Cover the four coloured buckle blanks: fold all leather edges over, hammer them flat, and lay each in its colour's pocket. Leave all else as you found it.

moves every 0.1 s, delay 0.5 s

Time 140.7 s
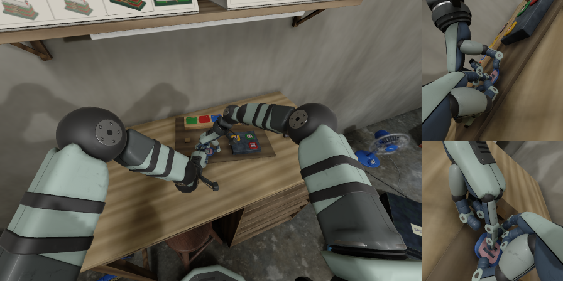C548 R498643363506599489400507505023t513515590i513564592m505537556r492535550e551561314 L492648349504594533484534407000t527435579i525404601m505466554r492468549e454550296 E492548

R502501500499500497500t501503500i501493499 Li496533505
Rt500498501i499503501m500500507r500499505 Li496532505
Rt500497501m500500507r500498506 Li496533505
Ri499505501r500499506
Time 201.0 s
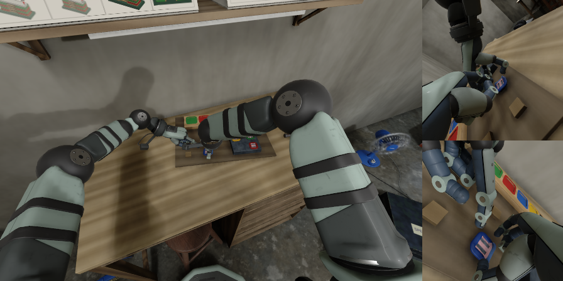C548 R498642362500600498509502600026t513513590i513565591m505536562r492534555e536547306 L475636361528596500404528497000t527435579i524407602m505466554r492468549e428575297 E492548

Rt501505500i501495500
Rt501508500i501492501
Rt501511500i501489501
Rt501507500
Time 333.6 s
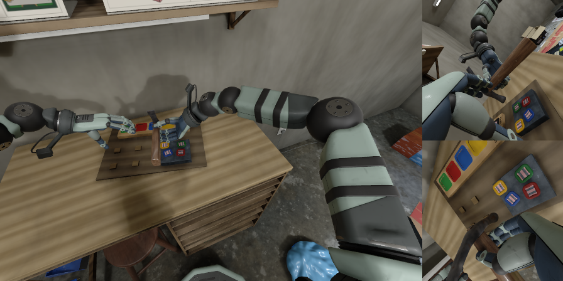C548 R457599352401501485498599514015t514526604i516554605m503554605r490553602e560557312 L428600338538591517416541464081t513511603i517411604m503411605r489410602e393539260 E492548

hold
hold
L502498498
hold
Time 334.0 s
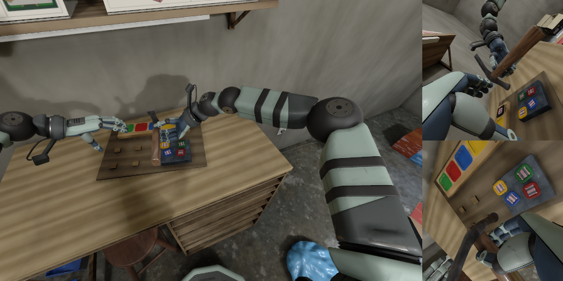C548 R457599352401501485498599514015t513526604i516554605m503554605r490553602e560557312 L425600339538591520420542457081t513511603i517411604m503411605r489410602e392539259 E492548

hold
L502499499
hold
hold
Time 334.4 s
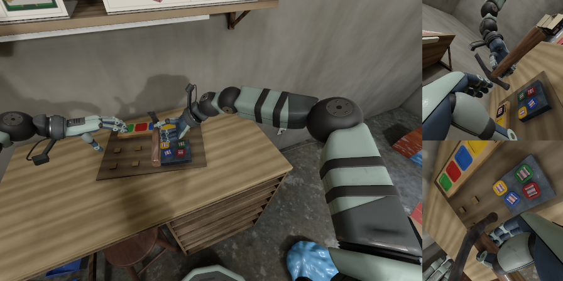C548 R457599352401501485499599514015t513526604i516554605m503554605r490554602e560557312 L425600339538591520420542457081t513511603i517411604m503411605r489410602e392539259 E492548

hold
Rt499533483 B500500504
B500500514
B501501528
B501502542
B501502553
B501502562
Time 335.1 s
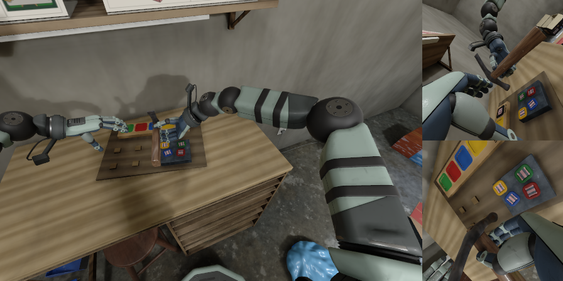C548 R457599352401501485499599514015t513526604i516554605m503554605r490554602e560557312 L425600339538591520420542457081t513511603i517411604m503411605r489410602e392538259 E492548

B501503569
B501503575
B501503577
B501503578
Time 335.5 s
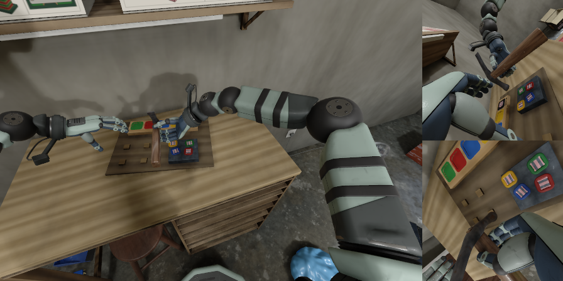C548 R457599352401501485498599514015t512526604i516554605m503554605r489554602e560557311 L425600339538591519420542457081t513511603i517411604m503411605r489410602e392538259 E492548

B501503576
B501502570
B501502563
R503498499500500500500 B501502554
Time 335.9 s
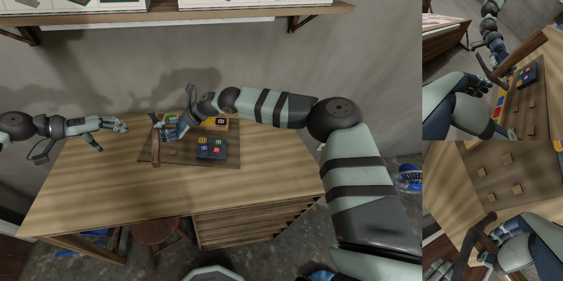C548 R457599352401501485499599514015t512526604i516554605m503554605r489554602e557557313 L425600339538591520420542457081t513511603i517411604m503411605r489410602e391538256 E492548

R502499499 B501502543
B501501531
B500501517
hold
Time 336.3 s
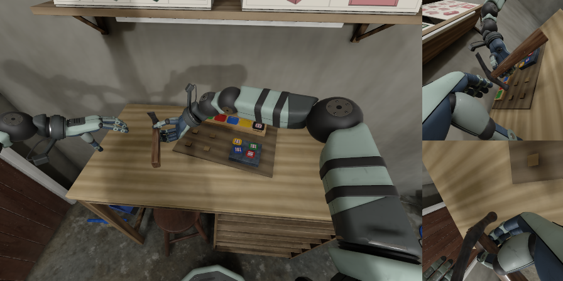C548 R457599352401501485499599514015t512526604i516554605m503554605r489554602e559557313 L425600339538590520420543457081t513511603i517411604m503411605r489410602e392538257 E492548

hold
hold
hold
hold
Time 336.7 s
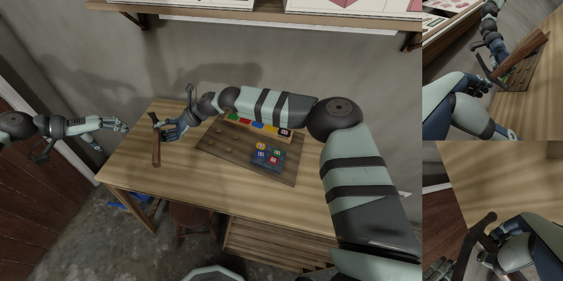C548 R457599352401501485499599514015t512526604i516554605m503554605r489554602e561557312 L425600339538590520420543457081t513511603i517411604m503411605r489410602e393538259 E492548

hold
Rt501532484m501487494
hold
R504499499501500500500
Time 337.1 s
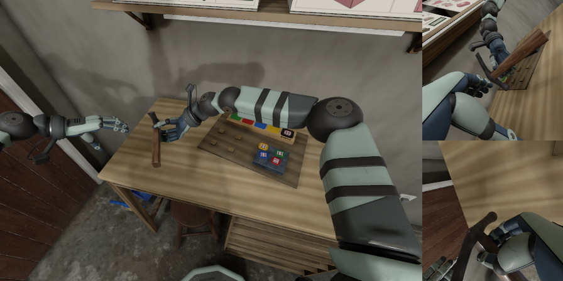C548 R457599352401501485499599514015t512526604i516554605m503554605r489554602e560557312 L425600339538591520420542457081t513511603i517411604m503411605r489410602e392538259 E492548

R515497498506497500500
R528495498512494499500
R539495497516492499500
R543496497518490499500
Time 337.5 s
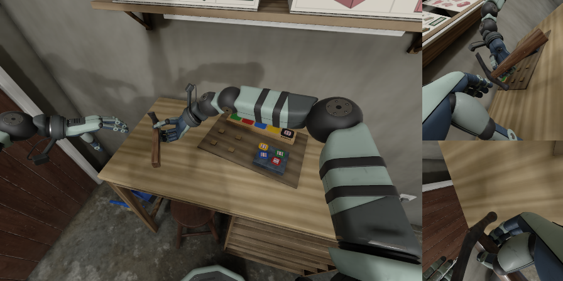C548 R457599352401501485499599514015t512526604i516553605m503554605r490554602e560557312 L425600339538591520420542457081t513511603i517411604m503411605r489410602e393538259 E492548

R548497497520489498500
R550497497522488497500
R553499496522487496500
R556500496523485496500
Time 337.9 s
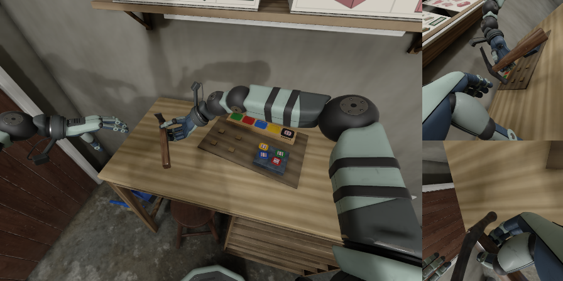C548 R467598351403505478499596528015t512526604i516553605m503554605r490554602e569554309 L425600339538591519420542457081t513511603i517411604m503411605r489410602e393538259 E492548

R557501496523485496500
R557501496524485495500
R556502496523484494500
R555504496522484494500
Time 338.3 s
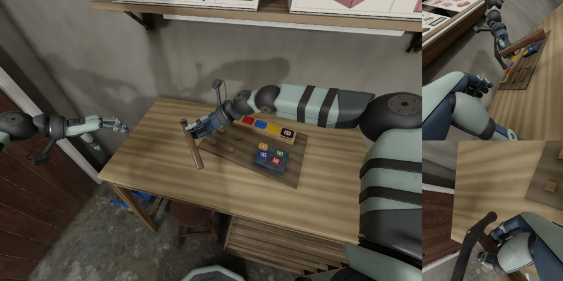C548 R488598350408518465495583556015t512526604i516553605m503554605r490554602e583549302 L425600339538591520420542457081t513511603i517411604m503411605r489410602e392539259 E492548

R555505496522484494500
R556506495522483493500
R555507495521483493500
R555508495520482493500
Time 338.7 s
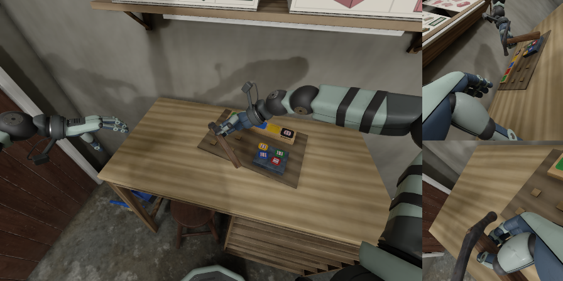C548 R512600348419539456486560579015t512526604i516553605m503554605r490554602e596545292 L425600339538591520420542457081t513511603i517411604m503411605r489410602e392539259 E492548

R555509495520482492500t502533484i501477490r500495499e513502485
R554511495520482492500
R554512494519482492500
R553513494518481492500
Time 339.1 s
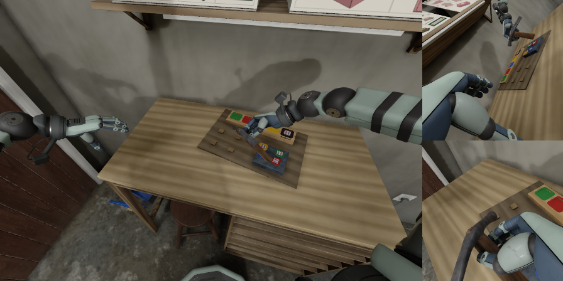C548 R536604346435560454471536589015t511526604i516553605m503554605r490554602e604544283 L425600339538591520420542457081t513511603i517411604m503411605r489410602e392539260 E492548

R552513495517481492500
R552515495517481492500
R552516494516481492500
R552517494515481492500t503534483r500495498
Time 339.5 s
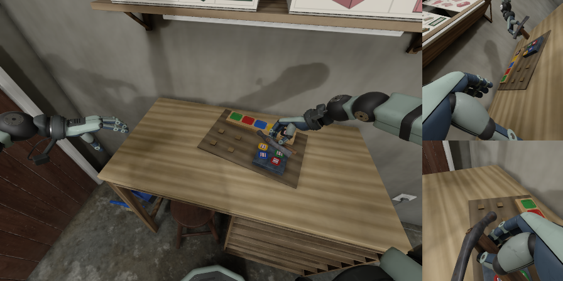C548 R559610344454579460451515586015t511525604i516553605m503554605r489554602e610545276 L425600339538591520420542457081t513511603i517411604m503411605r489410602e392539260 E492548

R551518494514481493500
R548518494513481493500
R545518494513482494500
R541517495511483495500
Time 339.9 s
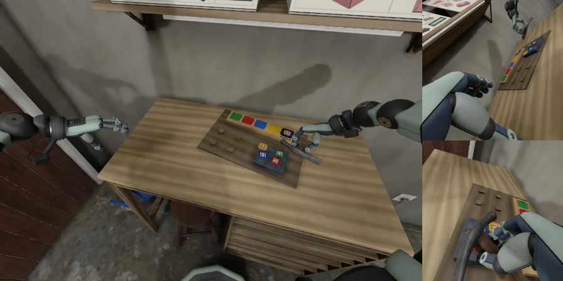C548 R585618342476593473428502569015t511525604i516553605m503553605r489554602e611545273 L425600339538591520420542457081t513511603i517411604m503411605r489410602e392539260 E492548

R538516495509485495500
R534515495509486496500
R530515495508487496500
R527514496507488497500
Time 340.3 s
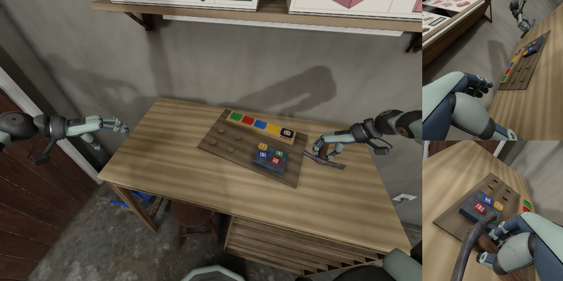C548 R604625341490598485414499550015t512525604i516553605m504553605r489554602e611548275 L425600339538591519420542457081t513511603i517411604m503411605r489410602e392539260 E492548

R517508497504493498500
hold
R499498499
hold
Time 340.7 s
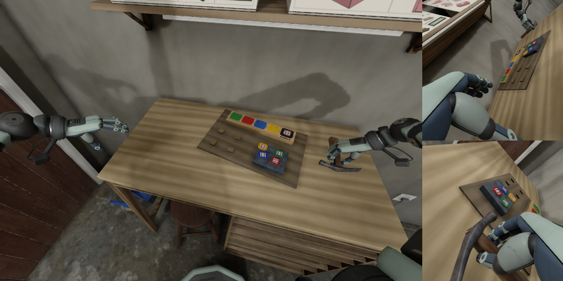C548 R619633340498600497405499531015t512525604i516553605m504553605r489554602e612555278 L425600339537591519420542457081t513511603i517411604m503411605r489410602e392539260 E492548

hold
hold
hold
R498497498
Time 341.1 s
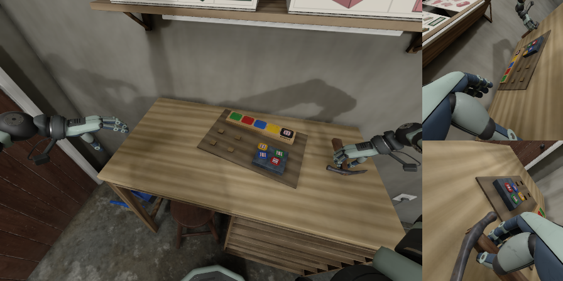C548 R624636339500600500403500525015t512525604i516553605m504553605r489554602e613559280 L425600339537591520420542457081t513511603i517411604m503411605r489410602e392539260 E492548

R497497498 L498500498
hold
hold
hold
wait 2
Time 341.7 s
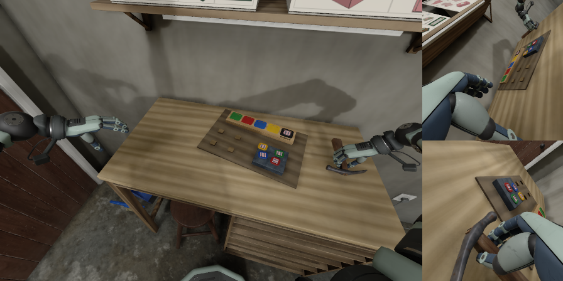C548 R624636339500600500403500525015t512525604i516552605m504553605r489554602e613559279 L425600339537591519420542457081t513511603i517411604m503411605r489410602e392539260 E492548

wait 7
Rt504534483m500488494
hold
hold
hold
hold
hold
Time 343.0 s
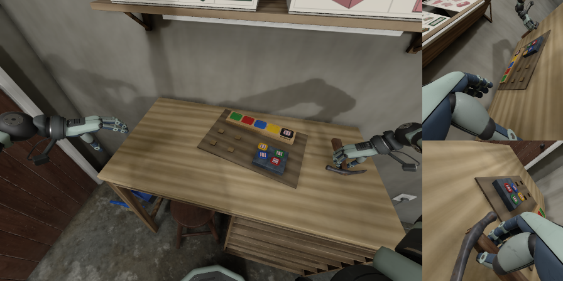C548 R623636339500600500403500525015t512525604i516553605m503553605r489554602e613558280 L424601339537591519420542457081t513511603i517411604m503411605r489410602e392539260 E492548

hold
Rm501490495r500497499
hold
hold
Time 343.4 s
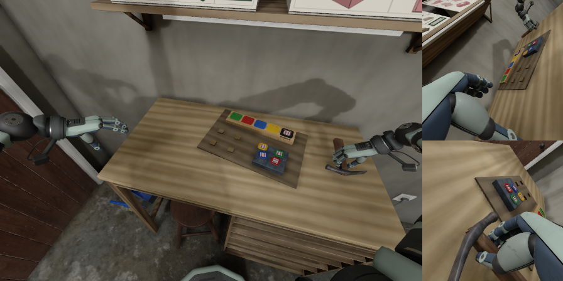C548 R623636339500600500403500525015t513525604i516553605m502553604r488553601e613558280 L424601339537591519420542457081t513511603i517411604m503411605r489410602e392539260 E492548

hold
hold
hold
Rt502534483
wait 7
Rt501534483
hold
hold
R497504497499498499500
R496510495499496498500
R496513495498495498500
R497514496498496499500
R498511497499498499500
R498508497
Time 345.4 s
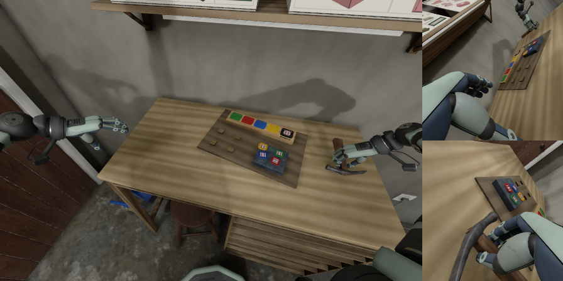C548 R623636339500600500403500525015t512525604i516553605m502553604r488553601e612559280 L424601339537591520420542457081t513511603i517411604m503411605r489410602e392539260 E492548

hold
R499500498t500527489i501482493m501492497r501498500
Rt500510497i501494498m500497499r500499500
Rt500499500i499500500m500501500r499500500
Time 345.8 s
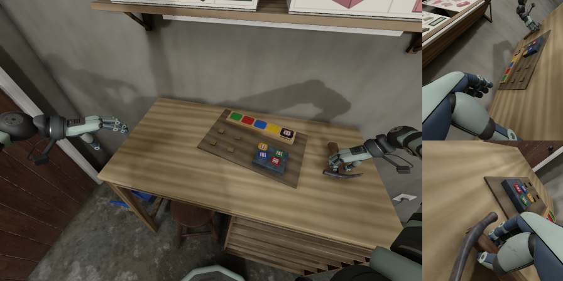C548 R622642338502600497402503519015t512525604i516553605m502553604r488553601e612562283 L424601339537591519420542457081t513511603i517411604m503411605r489410602e392539260 E492548

Ri499501500r500500499
Ri499501500m500501500r500501500
Rt500500499i500501500m500501500r500502500
Rt500498500i500503500m500503500r500503500
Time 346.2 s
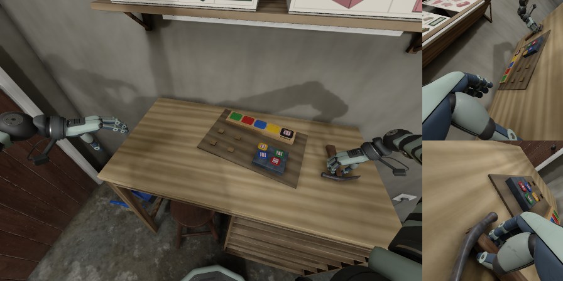C548 R622644338503600497402503519016t512525604i516553605m502553605r489554602e612562283 L424601339537591520420542457081t513511603i517411604m503411605r489410602e392539260 E492548

Rt500494500i501507500m500506500r500507500
Rt501491500i501510500m501510500r501510500
Rt501491500i501510500m501510500r501510500
Ri501506500m501506500r501506500
Rt500498500
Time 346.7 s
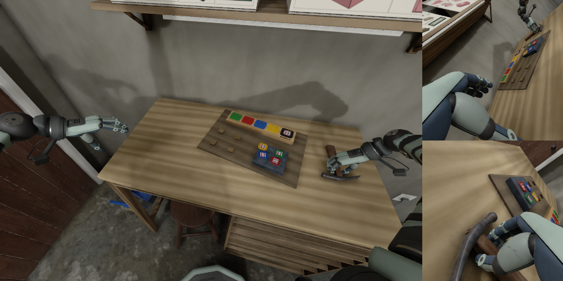C548 R622644338503600497402503519021t512522604i515555605m502555605r488555602e612562283 L424601339538591520420542457081t513511603i517411604m503411605r489410602e392539260 E492548

R499498499
R499490499i501500500
R499480499
R499470499
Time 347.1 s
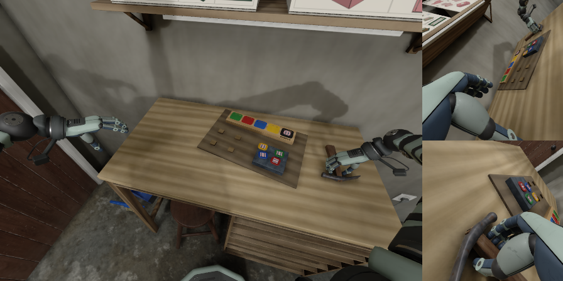C548 R622644338503600497402503519040t513513604i516565605m503565605r489566602e612562283 L424601339538591520420542457081t513511603i517411604m503411605r489410602e392539260 E492548

R500465498
R500465498
R500470499
R499482499
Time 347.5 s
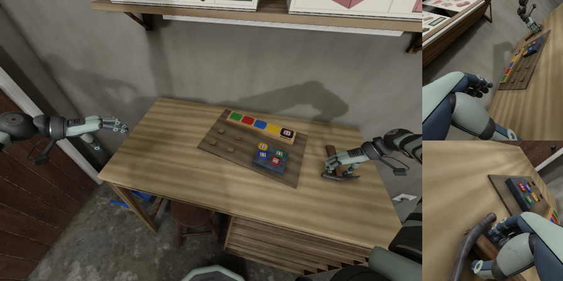C548 R622641338503600497402503519042t513512604i517567605m503566605r489567602e611559282 L424601339537591519420542457081t513511603i517411604m503411605r489410602e392539260 E492548

hold
hold
hold
hold
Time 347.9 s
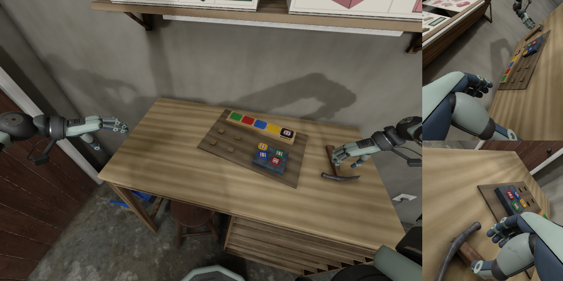C548 R622628338503600497402503519042t513512604i518566605m503566605r489567602e611552279 L424601339538591520420542457081t513511603i517411604m503411605r489410602e392539260 E492548

hold
hold
hold
hold
hold
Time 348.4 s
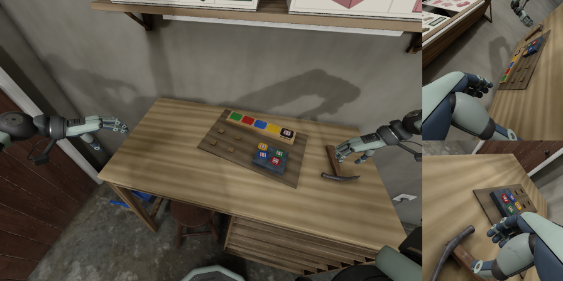C548 R622625338503600497402503519042t513512604i518566605m503566605r489567602e610551279 L424601339538591520420542457081t513511603i517411604m503411605r489410602e392539260 E492548

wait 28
B500500495
B500500486
B500500474
R500499498 B500499462
B500499452
L501499499 B500499444
B499499436
B499499429
